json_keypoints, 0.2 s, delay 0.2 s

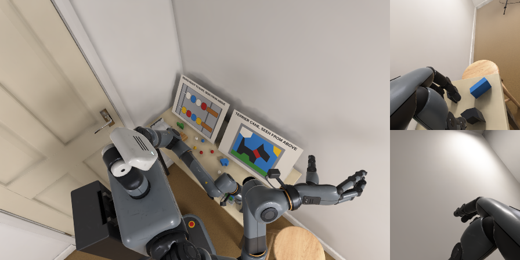R 559 -206 674, 89 44 -13, 46 -86 23, 96, tips 17 -13 122, 29 106 123, 6 107 125, -18 107 121. L 434 -53 81, -1 -2 -100, -80 60 0, 16, tips 16 -24 123, 25 -69 124, 6 -44 75, -13 -40 67. Base. Camera 157 -317 1249, 17 56 -81, 91 -40 -9
{"right": {"points": [452.4, -259.2, 689.1, 532.6, -156.7, 660.3, 585.7, -256.3, 687.3], "thumb": [16.8, -12.7, 121.9], "index": [29.1, 106.0, 123.5], "middle": [5.6, 107.0, 124.6], "ring": [-18.0, 106.8, 121.1]}, "left": {"points": [435.1, -51.2, 200.9, 419.5, -42.3, 80.9, 448.2, -64.0, 81.0], "thumb": [16.2, -23.7, 123.2], "index": [25.5, -68.6, 124.4], "middle": [5.6, -43.7, 74.6], "ring": [-13.1, -40.4, 66.5]}, "base": [0.0, 0.0, 0.000]}

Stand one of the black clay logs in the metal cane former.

{"right": {"points": [452.6, -258.8, 689.0, 532.8, -156.4, 660.2, 585.8, -255.9, 687.2]}, "left": {"points": [433.4, -57.3, 185.8, 417.9, -49.7, 65.7, 449.0, -68.3, 66.0], "thumb": [16.3, -23.5, 123.2], "index": [25.2, -67.9, 124.4], "middle": [5.6, -44.1, 74.4], "ring": [-13.2, -40.4, 66.6]}}
